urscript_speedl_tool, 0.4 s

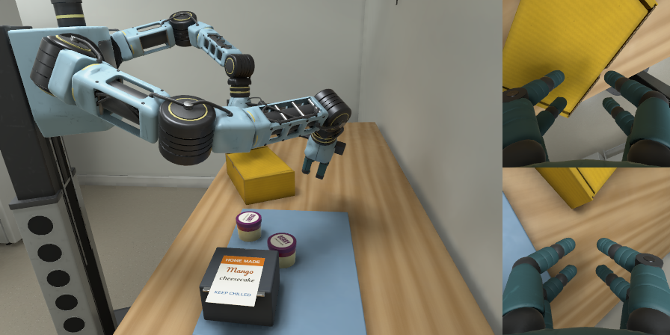R 150 351 831, 0 81 59, 44 -53 73, 23, tips 19 -20 131, 19 20 131, -19 20 131, -19 -20 131. L -52 327 1008, -5 99 -10, -63 -11 -77, 44, tips 19 28 131, 19 -32 131, -19 -33 131, -19 29 131. Base. Camera 474, -2 38 92, 100 6 0

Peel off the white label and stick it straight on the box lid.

speedl(in_tool([-0.028, -0.154, -0.158, -0.10, 0.01, 1.26]), a=5) # right
rq_move(201) # right
set_thumb([0.000, 0.000, 0.000]) # right
set_index([0.000, 0.000, 0.000]) # right
set_middle([0.000, 0.000, 0.000]) # right
set_ring([0.000, 0.000, 0.000]) # right
speedl(in_tool([-0.011, -0.098, -0.038, -0.07, 0.17, -1.15]), a=5) # left
rq_move(189) # left
set_thumb([0.000, -0.015, 0.000]) # left
set_index([0.000, 0.014, 0.000]) # left
set_middle([0.000, 0.015, 0.000]) # left
set_ring([0.000, -0.016, 0.000]) # left
set_base([0.000, 0.000, 0.000])
